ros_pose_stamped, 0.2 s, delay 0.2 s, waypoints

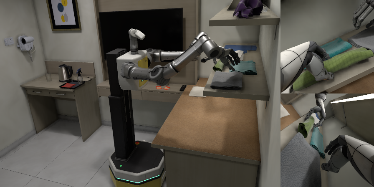R 829 -306 468, 55 25 -80, 13 92 38, 40, tips 14 22 134, 25 78 135, 6 78 136, -11 79 131. L 746 -77 423, 22 -26 -94, -97 0 -23, 40, tips 12 -12 134, 26 -68 136, 7 -69 136, -11 -69 132. Base. Camera 872 -1828 887, -37 86 -36, 93 37 -7
right_pose: {position: {x: 0.8292, y: -0.3060, z: 0.4678}, orientation: {x: 0.119, y: 0.940, z: 0.166, w: 0.272}}
right_gripper: {position: 0.0396}
right_thumb: {thumb_x: 0.0140, thumb_y: 0.0225, thumb_z: 0.1337}
right_index: {index_x: 0.0250, index_y: 0.0780, index_z: 0.1351}
right_middle: {middle_x: 0.0061, middle_y: 0.0785, middle_z: 0.1356}
right_ring: {ring_x: -0.0114, ring_y: 0.0791, ring_z: 0.1314}
left_pose: {position: {x: 0.7463, y: -0.0774, z: 0.4230}, orientation: {x: 0.684, y: -0.708, z: 0.174, w: 0.010}}
left_gripper: {position: 0.0398}
left_thumb: {thumb_x: 0.0123, thumb_y: -0.0124, thumb_z: 0.1341}
left_index: {index_x: 0.0256, index_y: -0.0681, index_z: 0.1361}
left_middle: {middle_x: 0.0068, middle_y: -0.0687, middle_z: 0.1360}
left_ring: {ring_x: -0.0115, ring_y: -0.0687, ring_z: 0.1319}
base: {forward: 0.0000, left: 0.0000, turn_left: 0.000}

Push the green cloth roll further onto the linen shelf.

right_pose: {position: {x: 0.8291, y: -0.3060, z: 0.4679}, orientation: {x: 0.122, y: 0.939, z: 0.163, w: 0.278}}
right_thumb: {thumb_x: 0.0136, thumb_y: 0.0223, thumb_z: 0.1337}
right_index: {index_x: 0.0250, index_y: 0.0782, index_z: 0.1351}
right_middle: {middle_x: 0.0061, middle_y: 0.0775, middle_z: 0.1347}
left_pose: {position: {x: 0.7470, y: -0.0777, z: 0.4208}, orientation: {x: 0.686, y: -0.708, z: 0.164, w: 0.019}}
left_gripper: {position: 0.0247}
left_thumb: {thumb_x: 0.0142, thumb_y: -0.0307, thumb_z: 0.1324}
left_index: {index_x: 0.0245, index_y: -0.0603, index_z: 0.1341}
left_middle: {middle_x: 0.0066, middle_y: -0.0649, middle_z: 0.1346}
left_ring: {ring_x: -0.0115, ring_y: -0.0648, ring_z: 0.1311}
base: {forward: -0.0003, left: 0.0005, turn_left: 0.000}
